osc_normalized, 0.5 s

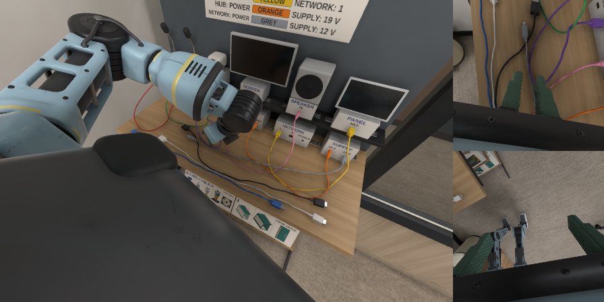R 433 -276 307, 0 0 -100, 0 -100 0, 110. L 440 371 92, 6 57 -82, 100 -9 1, 19. Base. Head 44 50. Camera 174 54 511, 46 45 -77, 70 -71 0

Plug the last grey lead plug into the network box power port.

[0.000, 0.000, 0.000, 0.000, 0.000, 0.000, -1.00, -0.226, 0.478, -0.188, -0.004, -0.001, 0.485, 0.65, 0.000, 0.000, 0.000, 0.000, 0.000]
